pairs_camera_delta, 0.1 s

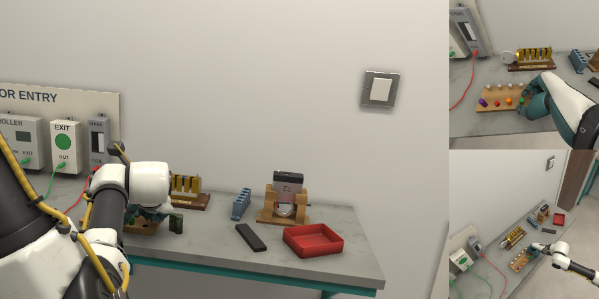R -205 150 844, -59 65 49, 47 -22 86, 13, tips 15 28 125, 15 66 126, 6 44 74, -10 40 66, -21 39 59. Base. Camera 441, 7 -95 -29

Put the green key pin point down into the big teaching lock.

position x=+0 y=+0 z=+0 grip=-10 thumb thumb_x=+0 thumb_y=+7 thumb_z=+0 index index_x=+0 index_y=-8 index_z=+0 middle middle_x=+0 middle_y=+0 middle_z=+0 ring ring_x=+0 ring_y=+0 ring_z=+0 little little_x=+0 little_y=+0 little_z=-1 | base forward=+0 left=+0 turn_left=+0.0
